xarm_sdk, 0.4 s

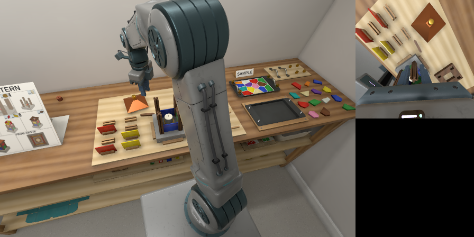R 538 113 215, 0 0 -100, 82 -57 0, 26. Camera -4 129 682, 60 -18 -78, -29 -96 0
arm.set_servo_cartesian([538.2, 113.4, 215.0, -179.9, 0.2, 55.1])
arm.set_gripper_position(199)

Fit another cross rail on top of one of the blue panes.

arm.set_servo_cartesian([563.7, 123.3, 192.2, -179.8, 0.3, 72.6])
